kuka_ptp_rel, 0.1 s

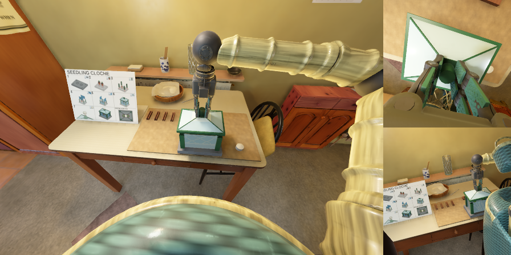R joints 110 33 92 119 111 93 -93, 561 3 981, 0 0 -100, 0 -100 0, 25. Torso joints 471. Camera 130 7 1320, 69 7 -72, 9 -100 0

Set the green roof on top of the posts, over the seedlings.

PTP_REL {A1 -0.08, A2 0.21, A3 -0.08, A4 0.16, A5 -0.14, A6 -0.09, A7 -0.07}
GRIP(15.4)
